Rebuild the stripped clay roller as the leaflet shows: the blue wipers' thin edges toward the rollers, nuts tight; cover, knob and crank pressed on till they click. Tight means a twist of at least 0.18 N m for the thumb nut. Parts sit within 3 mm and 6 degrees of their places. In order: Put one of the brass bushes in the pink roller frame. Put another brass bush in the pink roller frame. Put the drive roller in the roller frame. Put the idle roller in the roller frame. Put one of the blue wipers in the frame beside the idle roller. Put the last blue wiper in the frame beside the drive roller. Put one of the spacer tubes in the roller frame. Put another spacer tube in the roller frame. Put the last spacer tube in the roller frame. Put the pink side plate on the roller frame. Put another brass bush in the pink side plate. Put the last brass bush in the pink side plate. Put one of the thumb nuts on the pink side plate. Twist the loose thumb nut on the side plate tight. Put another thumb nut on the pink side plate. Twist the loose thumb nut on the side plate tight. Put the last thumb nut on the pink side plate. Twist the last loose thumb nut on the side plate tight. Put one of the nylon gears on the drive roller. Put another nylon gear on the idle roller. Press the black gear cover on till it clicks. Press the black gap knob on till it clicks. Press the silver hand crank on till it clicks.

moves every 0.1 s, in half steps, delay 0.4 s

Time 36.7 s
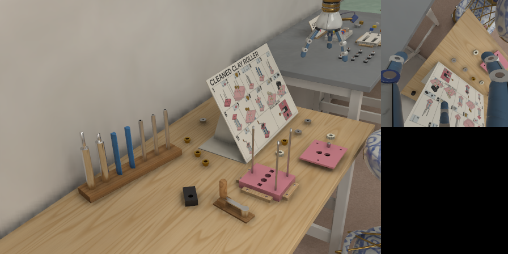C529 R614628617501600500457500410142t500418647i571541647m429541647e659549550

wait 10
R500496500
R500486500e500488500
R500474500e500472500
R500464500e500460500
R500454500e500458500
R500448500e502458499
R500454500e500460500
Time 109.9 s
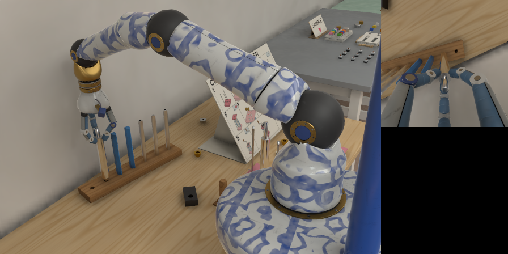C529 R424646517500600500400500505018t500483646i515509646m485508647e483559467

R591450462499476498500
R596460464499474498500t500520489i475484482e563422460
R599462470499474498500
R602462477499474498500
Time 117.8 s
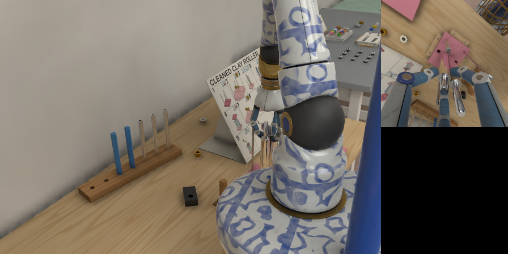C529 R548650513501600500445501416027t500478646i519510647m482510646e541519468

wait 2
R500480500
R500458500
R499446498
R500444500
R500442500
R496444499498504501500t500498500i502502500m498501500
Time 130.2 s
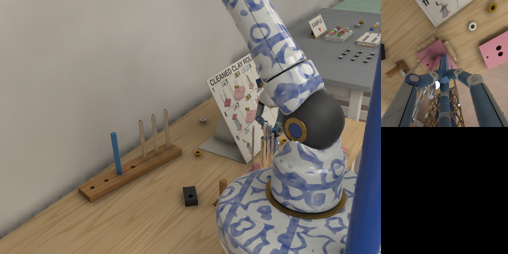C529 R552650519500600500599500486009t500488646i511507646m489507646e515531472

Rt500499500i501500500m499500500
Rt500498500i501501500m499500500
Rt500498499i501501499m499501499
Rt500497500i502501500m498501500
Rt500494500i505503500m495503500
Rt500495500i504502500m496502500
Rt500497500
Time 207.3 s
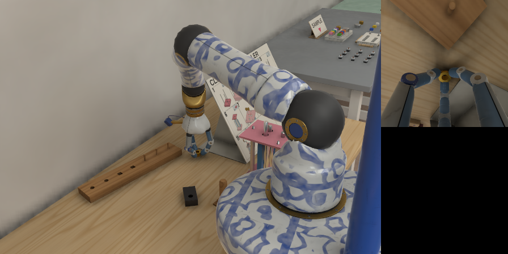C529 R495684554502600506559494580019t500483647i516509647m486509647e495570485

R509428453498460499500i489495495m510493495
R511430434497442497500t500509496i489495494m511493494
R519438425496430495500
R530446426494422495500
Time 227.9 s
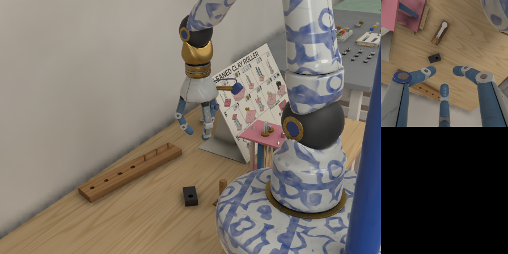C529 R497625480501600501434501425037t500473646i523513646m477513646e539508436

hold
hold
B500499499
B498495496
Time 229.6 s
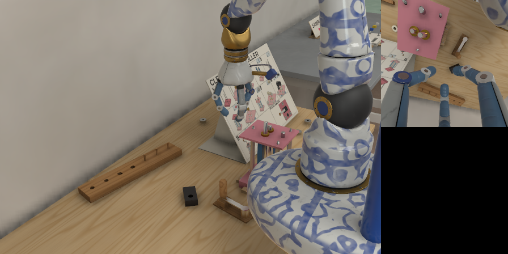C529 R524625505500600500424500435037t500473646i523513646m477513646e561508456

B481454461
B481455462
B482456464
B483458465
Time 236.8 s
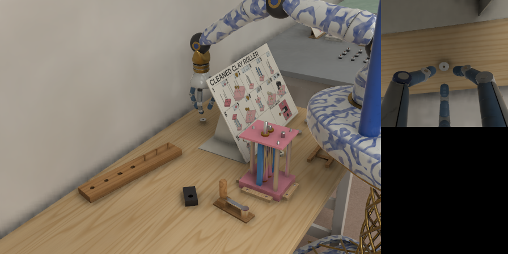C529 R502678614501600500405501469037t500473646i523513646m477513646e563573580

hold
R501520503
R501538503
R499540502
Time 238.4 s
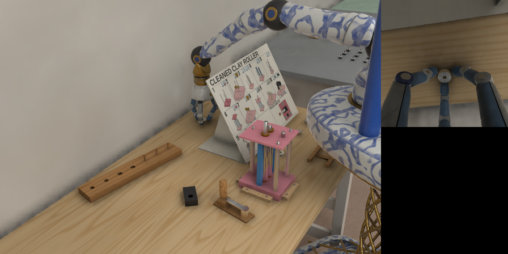C529 R502689614500600500405500470030t500477646i520512646m480511646e561582580

Ri498499499m503498499
Rt500506497i493496496m508495496
Rt500508496i491495495m511494494
hold
Ri492495496m509495495
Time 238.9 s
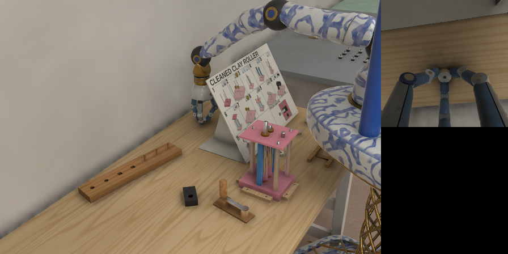C529 R502689614500600500405500470023t500481647i517510647m483510647e561582580

Rm508495496
hold
hold
R501478498
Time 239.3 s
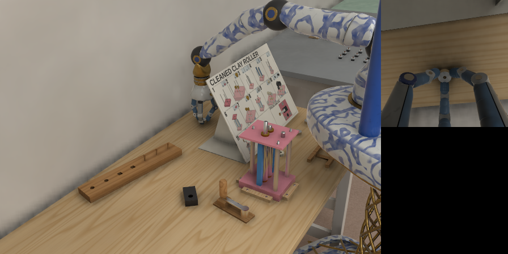C529 R502689614500600500405500470021t500482646i516510646m485509646e561582580

R501454498
R502428501
R500410500
R500398500i490495496m508494496
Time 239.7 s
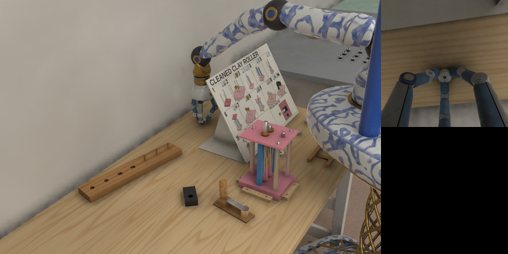C529 R502689614500600500405500470021t500482646i517509646m485509646e561582580

R501392498500498500500t500508497i489495495m510493495
R503390499t500509496i488494494m511492494
R504392498t500510496i487493494m512492494
R507392490
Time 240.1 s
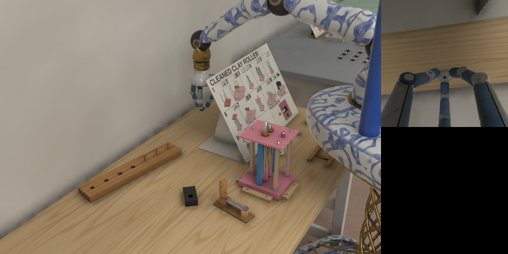C529 R502672614500600500405500470021t500482646i517509646m485509646e564571579

R512396482
R521400471
R531406460
R540416445
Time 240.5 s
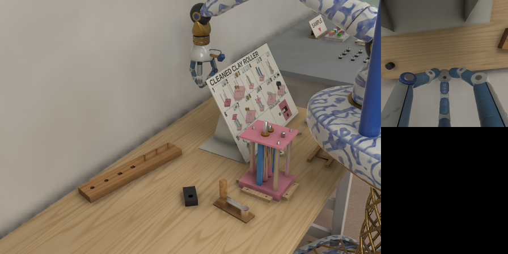C529 R502648614499600501405499470020t500482646i516509646m485509646e568556577

R547428435
R554444428
R558456421
R562470416
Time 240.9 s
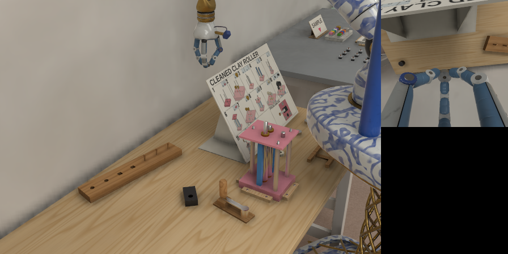C529 R507627606499600501405499470020t500482646i516509646m485509646e576540571

R564482415499500497500
R565492414
R564500413
R564506413
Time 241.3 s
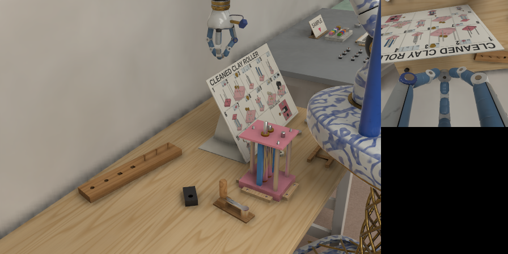C529 R519615590498600501405499470020t500482646i516509646m485509646e588523560

R563516414
R555536426
R546554439
R528556464
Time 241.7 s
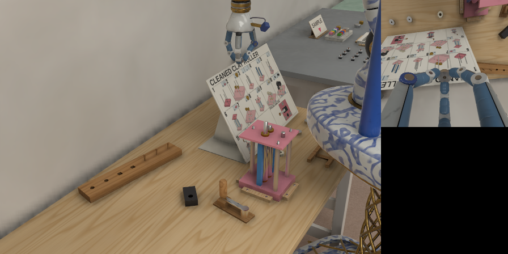C529 R533614571499600501405499470020t500482646i516509646m485509646e600513547

R513546484
R503526495
R501508498
Rt500508496i489495494m509493495
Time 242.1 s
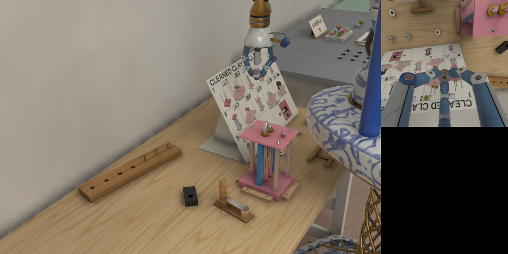C529 R544622556499600501405499470020t500482646i516509646m485509646e607509537

Rt500507497i491497496m507494497
hold
Ri492496496m508495496 B492500500
B479501500
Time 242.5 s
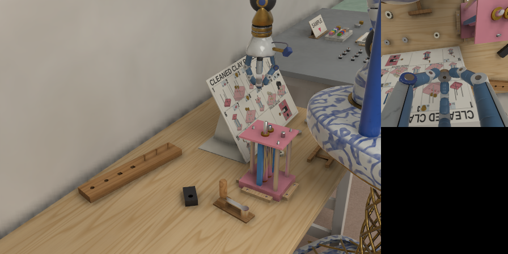C529 R545627555499600500405499470020t500482646i516509646m485509646e604510539

B465502500
B454503501
B446503501
B442504500
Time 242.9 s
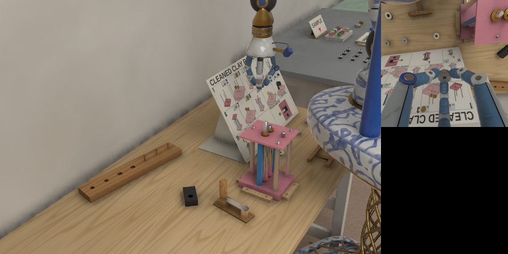C529 R546627553500600500405499470021t500482646i515510646m484509647e605510538

B443504500
B447503501
B457502501
B469502500
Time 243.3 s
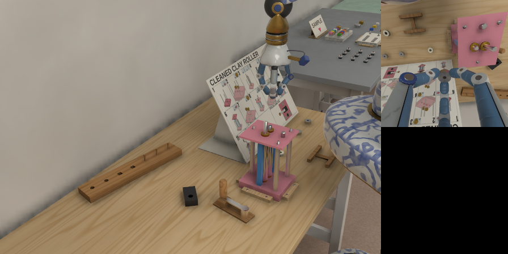C529 R553627533499600500405499470021t500482646i516510646m484509646e612510520

B483501500
hold
hold
hold
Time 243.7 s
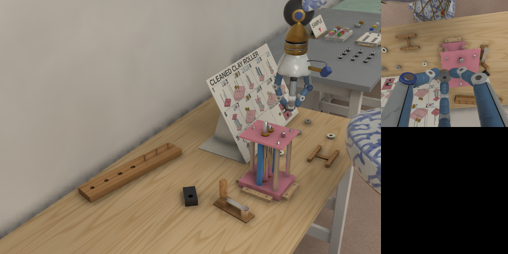C529 R561627513499600500405499470021t500482646i516510646m484509646e620510499

hold
hold
R500500500500498500500
R498506499500482500500
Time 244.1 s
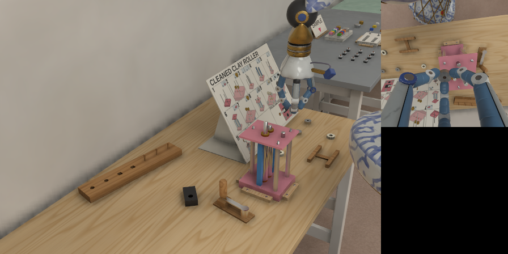C529 R562627511499600500405499470021t500482646i516510646m484509646e621510495

R496514499500464500500
R494520501500446500500i493494496m509495496
R494524498500434500500t500508496i491494495m510494495
R492526497500428500500t500509496i490493495m511494494
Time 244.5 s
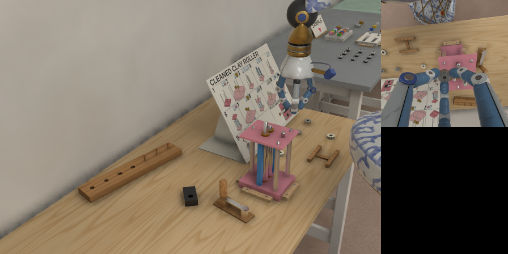C529 R562627511499600500405499467021t500482646i516510646m484509646e621510495

R492526497502428501500t500510495i488493493m512492493
R492526497502428501500i488493494
R494524498500432500500i487494494m511492494
R496520499500446500500
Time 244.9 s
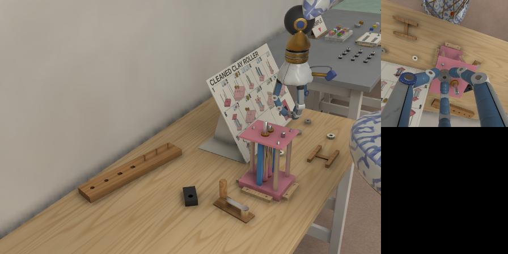C529 R561632511500600500428500431021t500482646i516509646m485509646e618512499

R496514499500462500500
R498506499502480501500
Rt500508497i489495495m509493495
R500500500500500500500t500506497i491496496m507494496
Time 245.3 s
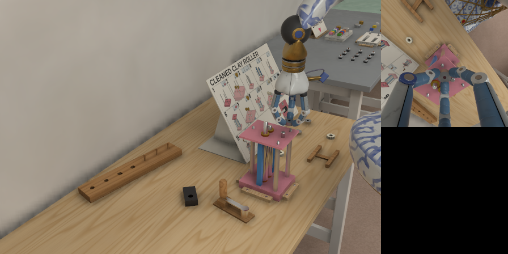C529 R559638510500600499472500404020t500482646i516509646m485509646e615515505

R500500500
R502500501i492496496
R510504507
R518506512
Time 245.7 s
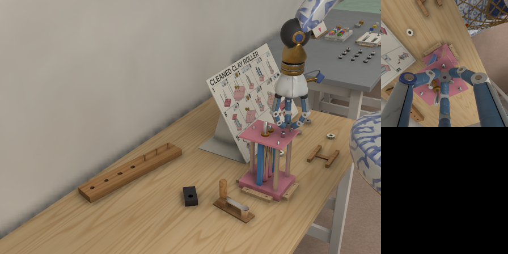C529 R559639510500600500485500401020t500482646i516509646m485509646e613516507

R513504509
hold
R500500500
hold
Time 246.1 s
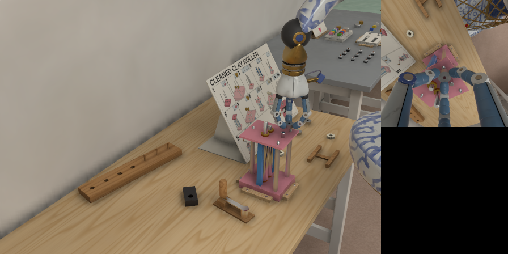C529 R560640511500600500485500401021t500481646i516509646m484509646e614516508

hold
R500500500
R500502500
R500504500
R500506500
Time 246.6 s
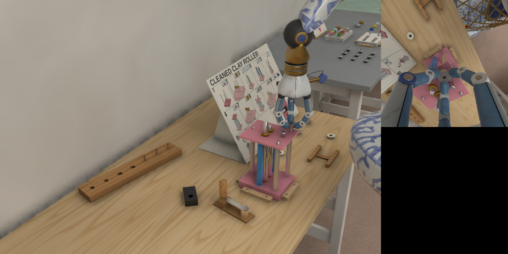C529 R561640512500600500485500401021t500481646i516509646m484509646e614515508

R500508500
R500508500
R500508500
R500506500
R500504500
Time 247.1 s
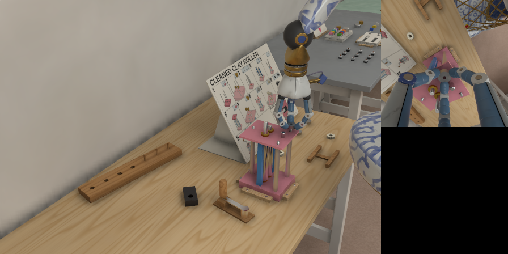C529 R561641512500600500485500401021t500481646i516509646m484509646e614516508

Rt500508497i491495496m509494496
Rt500509497i489494495m511494495
R500500500t500510496i488494494m512493494
hold
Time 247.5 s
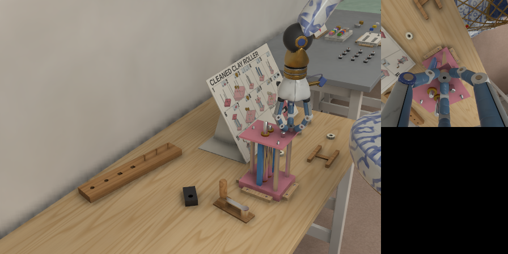C529 R561643512500600500485500401020t500482646i516509645m485509646e613517509

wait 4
R500500500500546500500t500512495i486492493m514491493
R500500500500592500500
R500500500500608500500m514490492
R500502500498610499500
R500502500498610499500
R501500498500608500500
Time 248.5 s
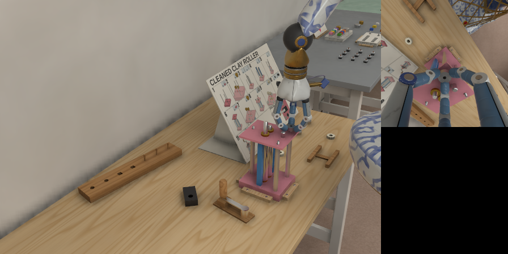C529 R561643512500600500462500408020t500482646i516509645m485509646e612516508

R501500498500608500500i485494492m513490492
R500502500500610500500
R500502500500610500500
R501502498500610500500
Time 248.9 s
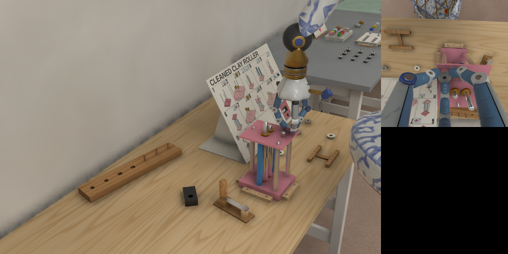C529 R561643512500600500406500466020t500482646i516508645m486509646e610515503

R501502498497610501500
R500502500497610501500
R500502500500610500500
R501502498501610498500
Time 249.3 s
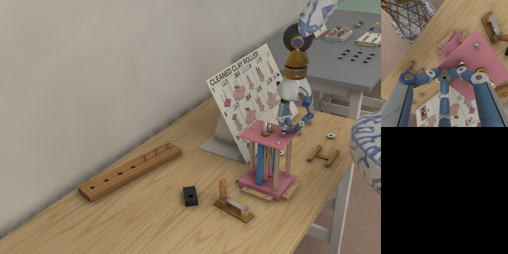C529 R561643512500600501411500546020t500482646i516509645m485509646e609515498

R501502498500608500500
R501502498500608500500
R501502498498610499500
R501502498498610499500
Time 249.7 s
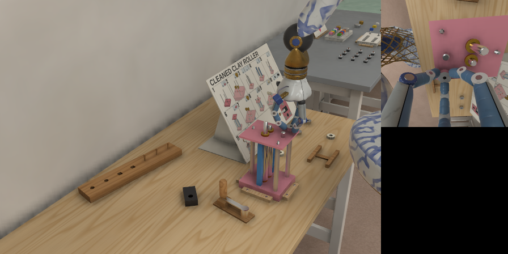C529 R561643512500600500475500597020t500482646i516509645m485509646e607515493

R501502498500610500500
R501502498501608498500
R501502498499608497500
R501504498498602499500
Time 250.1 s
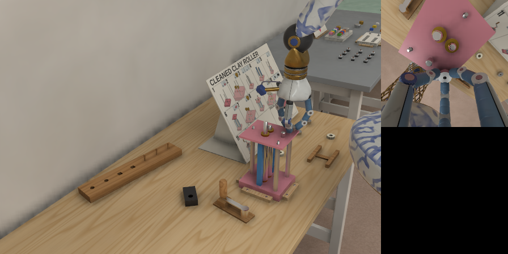C529 R561643512500600500564500577020t500482646i516509645m485509646e605515488

R501502498500564500500
R501502498500522500500t500512494i484494493m512489493
hold
hold
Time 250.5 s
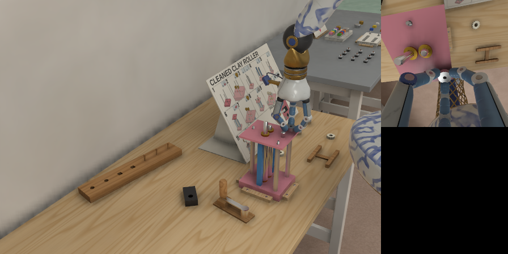C529 R561643512500600500599500516020t500482646i516509645m486509646e603515484

R504500498
hold
R501500498
hold
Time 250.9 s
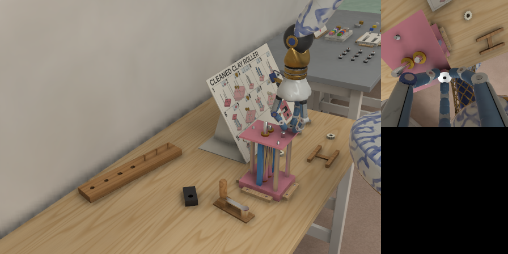C529 R561643512499600500600501497020t500482646i516509645m485509646e603516483

hold
R501498498
hold
R501498498
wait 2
R501500498t500506497i492497497m507495497
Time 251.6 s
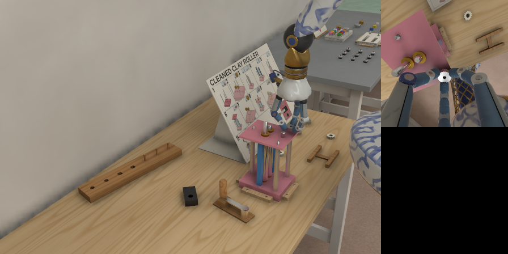C529 R561642512500600500600500497020t500482646i516509646m485508646e603515483

R500502500500488500500t500499500i499500500m501500500
R500498500500450500500i501500500m499500500
R500494500500410500500t500499500i501501500m499501500
R499492502500394500500t500499500i501500500m499501500
R499490502502392501500
R500492500502390501500
R500496500500390500500m499501500
